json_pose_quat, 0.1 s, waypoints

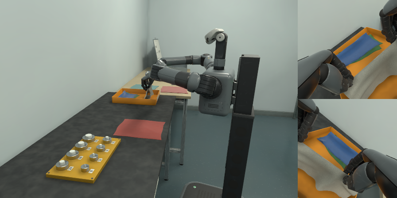R 634 -364 118, -2 8 -100, 93 37 1, 0, tips 16 44 121, 24 56 124, 6 57 123, -13 53 121. L 595 -203 119, 3 -9 -100, -99 -15 -2, 0, tips 17 -40 122, 24 -48 124, 6 -48 125, -13 -48 121. Base. Camera -72 1352 523, 37 -89 -28, -92 -39 2
{"right": {"position": [0.634, -0.364, 0.118], "rotation": [0.031, -0.559, -0.828, -0.030], "gripper": 0.000, "thumb": [0.016, 0.044, 0.121], "index": [0.024, 0.056, 0.124], "middle": [0.006, 0.057, 0.123], "ring": [-0.013, 0.053, 0.121]}, "left": {"position": [0.595, -0.203, 0.119], "rotation": [0.025, 0.758, -0.650, 0.042], "gripper": 0.000, "thumb": [0.017, -0.040, 0.122], "index": [0.024, -0.048, 0.124], "middle": [0.006, -0.048, 0.125], "ring": [-0.013, -0.048, 0.121]}, "base": [0.000, 0.000, 0.000]}

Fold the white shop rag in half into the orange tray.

{"right": {"position": [0.648, -0.358, 0.103], "rotation": [0.031, -0.560, -0.828, -0.031], "thumb": [0.020, 0.062, 0.112], "index": [0.023, 0.043, 0.119], "middle": [0.006, 0.052, 0.121]}, "left": {"position": [0.609, -0.197, 0.104], "rotation": [0.024, 0.758, -0.650, 0.042], "thumb": [0.020, -0.060, 0.113], "index": [0.023, -0.034, 0.118], "middle": [0.006, -0.040, 0.120]}, "base": [-0.001, 0.000, 0.000]}
